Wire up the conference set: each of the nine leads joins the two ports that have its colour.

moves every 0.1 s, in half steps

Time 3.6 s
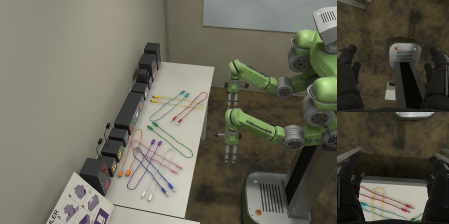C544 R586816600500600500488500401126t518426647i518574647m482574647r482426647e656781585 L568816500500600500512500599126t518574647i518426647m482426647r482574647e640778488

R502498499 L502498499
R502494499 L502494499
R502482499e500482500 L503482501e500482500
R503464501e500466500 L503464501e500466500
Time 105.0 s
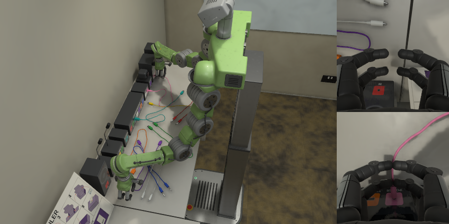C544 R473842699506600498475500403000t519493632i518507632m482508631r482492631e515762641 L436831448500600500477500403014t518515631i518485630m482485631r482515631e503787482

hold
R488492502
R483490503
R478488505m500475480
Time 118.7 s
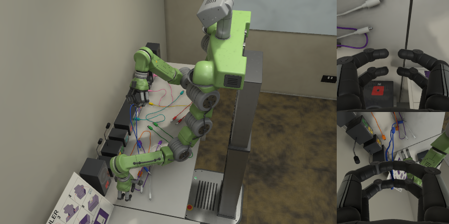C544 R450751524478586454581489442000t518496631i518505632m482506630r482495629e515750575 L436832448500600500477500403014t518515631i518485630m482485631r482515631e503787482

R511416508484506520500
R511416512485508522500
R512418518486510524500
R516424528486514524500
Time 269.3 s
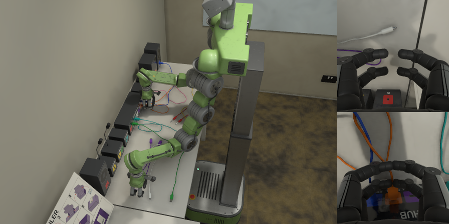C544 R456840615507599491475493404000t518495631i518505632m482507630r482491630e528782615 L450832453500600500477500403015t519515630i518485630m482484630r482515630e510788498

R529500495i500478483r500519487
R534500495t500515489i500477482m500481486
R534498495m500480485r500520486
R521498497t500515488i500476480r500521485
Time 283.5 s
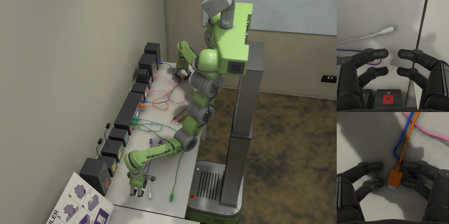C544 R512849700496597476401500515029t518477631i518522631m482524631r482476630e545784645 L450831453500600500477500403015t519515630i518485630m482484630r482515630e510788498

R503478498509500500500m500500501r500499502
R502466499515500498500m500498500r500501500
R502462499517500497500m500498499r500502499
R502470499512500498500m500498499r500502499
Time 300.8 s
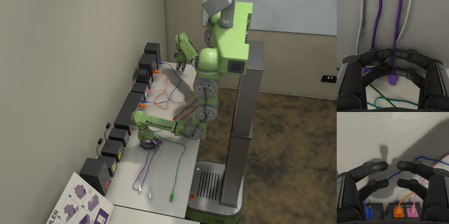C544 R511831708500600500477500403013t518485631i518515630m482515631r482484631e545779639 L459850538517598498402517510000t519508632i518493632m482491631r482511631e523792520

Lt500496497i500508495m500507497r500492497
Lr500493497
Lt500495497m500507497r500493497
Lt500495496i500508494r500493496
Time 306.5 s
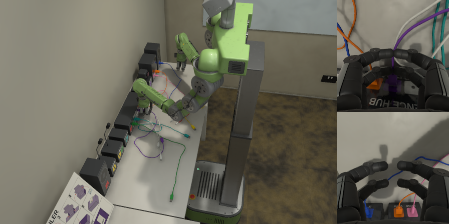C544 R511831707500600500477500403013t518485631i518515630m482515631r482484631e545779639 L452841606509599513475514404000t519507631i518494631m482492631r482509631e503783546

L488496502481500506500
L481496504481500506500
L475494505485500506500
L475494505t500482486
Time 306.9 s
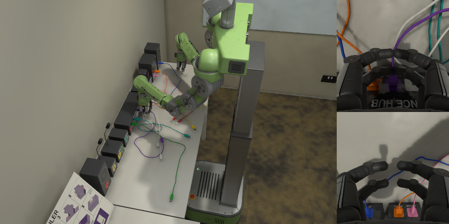C544 R512831708500600500477500403013t518485631i518515630m482515631r482484631e545779639 L451841606506600499474501403000t519507631i518494631m482493631r482508631e501780551

L470492503
hold
L474494503
L480494502
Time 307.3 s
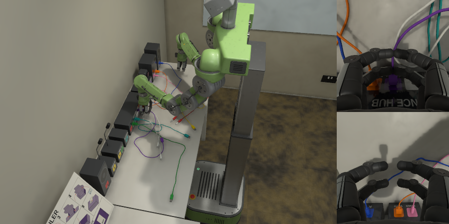C544 R512831707499600500477500403013t518485631i518515630m482515631r482484631e546779639 L451841606506600499474500403000t519507631i518494631m482493631r482508631e500779552

L488496500
L493496499
L495496498
L495496498
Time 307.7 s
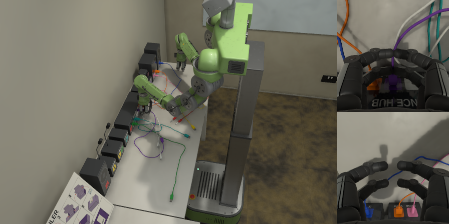C544 R511831708500600500477499403013t518485631i518515630m482515631r482484631e545779639 L451841606505600499474500403000t519507631i518494631m482493631r482508631e501780551

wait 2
Lt500484488i500524481m500523482r500477482
Lt500492493i500513489m500513490r500487490
Lt500504498i500497497m500498498r500501498
Lt500508500i500490499m500491500r500508500
Lt500509500i500488500m500490500r500509500
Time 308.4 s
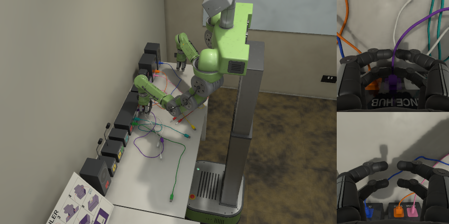C544 R511831708500600500477500403013t518485631i518515630m482515631r482484631e545779639 L450841606505600499474500403003t519511630i518492629m482491629r482509630e501780551

Lt500507501i500490501m500490501r500509501
Lt500502500i500496500m500492501r500506500
Li500500501r500501500
Li500501500m500495502r500499500
Lr500498500
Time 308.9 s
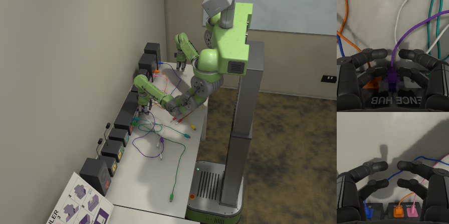C544 R511831707500600500477500403013t518485631i518515630m482515631r482484631e545779639 L450841606505600499474500403017t519516630i518483631m482483629r482517630e501780551

L502498499m500496503
L502494499
L503488498
L506482499m500499501
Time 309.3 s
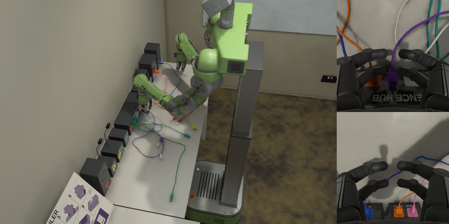C544 R511832708500600500477499403013t518485631i518515630m482515631r482484631e545779639 L450839606505600499474500403017t519516630i518484630m482480632r482516630e501780551

L505482497m500502499
L505490497m500504499
hold
hold
hold
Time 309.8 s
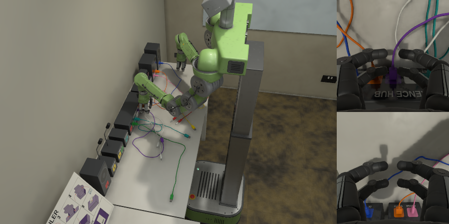C544 R511831708500600500477500403013t518485631i518515630m482515631r482484631e546779639 L451837606505600499474500403017t519516630i518484630m482484631r482516630e502780551

R490494474502496499500 L512476489t500499500i500501500m500502499r500498500
R476490449502488499500 L524456473t500496498i500506497m500507496r500493497
R454492434499480498500 L524462441t500499499i500503499m500503498r500498499
R434494431498476497500 L519480407t500496498i500507497m500508497r500493497
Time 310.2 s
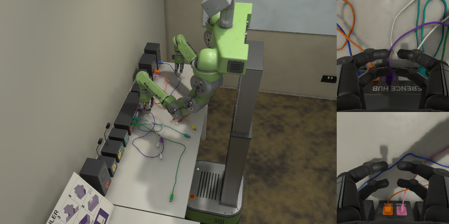C544 R506830699501600500485500401013t518485631i518515630m482515631r482484631e545779634 L454831600504600499474500403011t519514629i518487629m482488628r482512629e505783547

R426498425500474496500 L514492389500498500500t500501501i500498502m500497502r500503502
R428498421500472496500 L511498388
R433498416499472498500 L507500389
R439498415499472498500 L505500390
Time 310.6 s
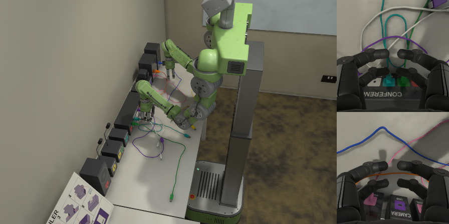C544 R490830683504600501506500400013t518485631i518515630m482515631r482484631e542779629 L456830577504600500475501403013t519514630i518486630m482486630r482514630e513788533

R444498412501470497500 L499500388498500501500
R448498407500468496500 L492500388
R457498403500468496500 L480500390
R467498399501470497500 L467500392498498501500
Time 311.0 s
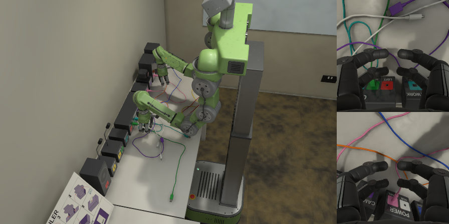C544 R479830666507600502526500404013t518485631i518515630m482515631r482484631e540779624 L454830556504600500475501403013t519515630i518485631m482485630r482515631e519790524

R482500398501470497500 L462502395
R496500395500468496500 L459500397
R509498397501468497500 L460498396
R520498397501468497500 L465498396497500504500
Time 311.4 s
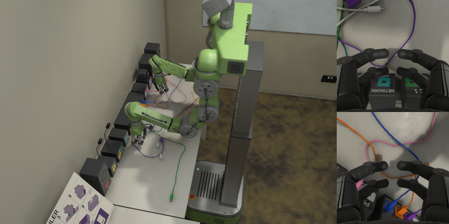C544 R476830641509599507551501414013t518485631i518515630m482515631r482484631e544780617 L444830531504600500476501403013t519515630i518485631m482485630r482515631e516789520

R528498398501470497500 L475498393
R533500399501470497500 L487498390
R533500399501470497500 L496498390
R530500398500468496500 L505498390499498503500
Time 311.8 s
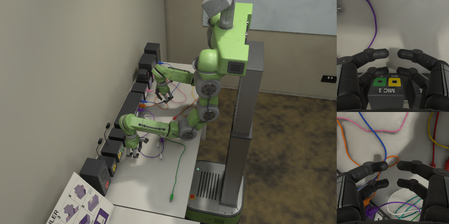C544 R482830619509599511569501428014t518485631i518515630m482515631r482484631e552780613 L440830508502600500476501403013t519515630i518485631m482485630r482515631e513788515

R524498400502466495500 L513498392
R516498397503466496500 L521500394
R505500394503466496500 L525500392
R496500395503466496500 L527498396498500501500
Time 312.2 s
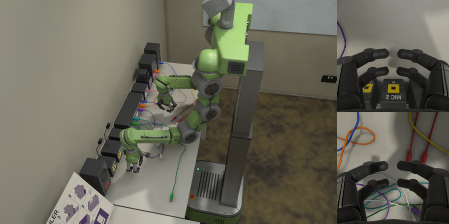C544 R485830596509598516586501448014t518485631i518515630m482515631r482484631e552779610 L443830484501600500477501403013t519515630i518485631m482485630r482515631e513787509

R487498395502466499500 L529498397
R482498393502466499500 L535500398
R480498394502466499500 L543500400
R477496394502468499500 L552500409498498501500
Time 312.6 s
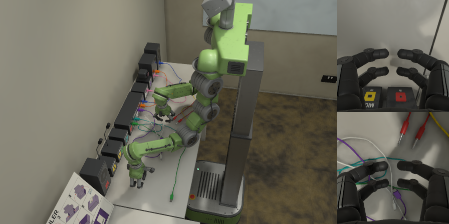C544 R481830573506598521596501472014t518485631i518515630m482515631r482484631e542778602 L450831462501600501477501403013t519515630i518485631m482485630r482515631e513786502

R477498394502470499500 L571500426
R477498394502470499500 L585500443498500501500
R477496394502472499500 L569500452
R477500396501474502500 L543500458
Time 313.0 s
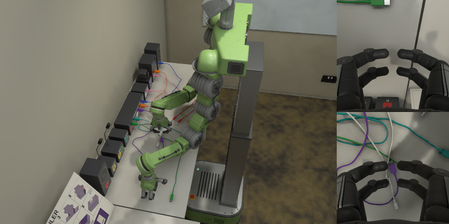C544 R476830550502597525600499494014t518485631i518515630m482515631r482484631e531774587 L465831447500600500477500403013t519515630i518485631m482485630r482515631e519786500

R478524407501478502500 L520500475
R484548422500484500500
R491558450498492501500e480490461
R497552479
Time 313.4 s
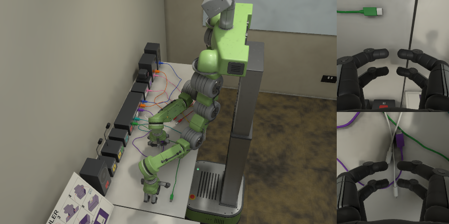C544 R472838533499596528600499507014t518485631i518515630m482515631r482484631e524770574 L467831443500600500477500403013t519515630i518485631m482485630r482515631e519786499

R500532496
R501510502497500502500
hold
hold
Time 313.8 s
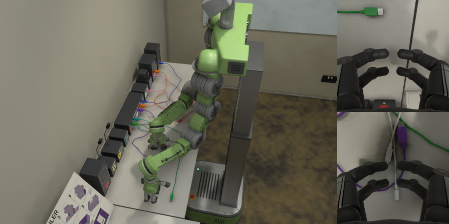C544 R472843532498596527600500507014t518485631i518515630m482515631r482484631e524771573 L468831444500600500477500403013t519515630i518485631m482485630r482515631e519786499

hold
hold
hold
R500498504 L502498503
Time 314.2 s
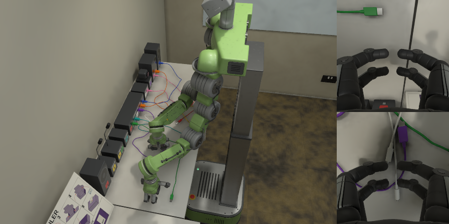C544 R472843532498596526600500507014t518485631i518515630m482515631r482484631e524771573 L468831444500600500477500403013t519515630i518485631m482485630r482515631e519786499

hold
hold
hold
R508504489500496500500
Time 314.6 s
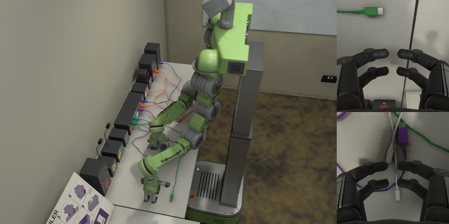C544 R472843533498597526600500507014t518485631i518515630m482515631r482484631e524771573 L468831444500600500477500403013t519515630i518485631m482485630r482515631e519786499

R512508480500492500500
R513514479500492500500
R512518484498494501500
R507520492
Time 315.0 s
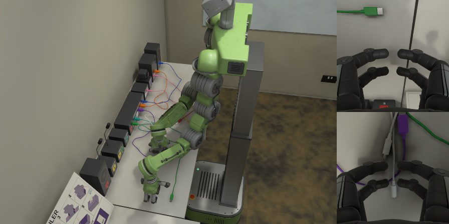C544 R474845528497596526599500511014t518485631i518515630m482515631r482484631e524771571 L468831444500600500477500403013t519515630i518485631m482485630r482515631e519786499

R503518496
R504510500
hold
hold
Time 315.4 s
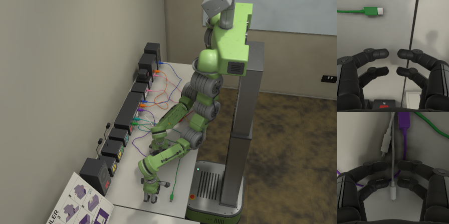C544 R474849527497597526599500512014t518485631i518515630m482515631r482484631e524771570 L467831444500600500477500403013t519515630i518485631m482485630r482515631e519786499

hold
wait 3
R504500503
hold
hold
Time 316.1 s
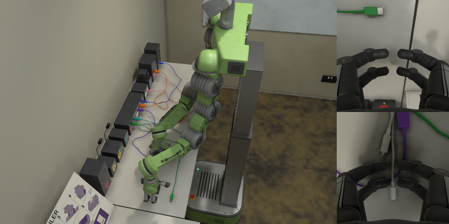C544 R474849527496597525599500512014t518485631i518515630m482515631r482485631e524771570 L467831444500600500477500403013t519515630i518485631m482485630r482515631e519786499

Rt500503500i500498500m500497500r500503500
Rt500505500i500495500m500495500r500505500
Rm500495500r500505500
Rt500504500i500495500m500495500r500505500
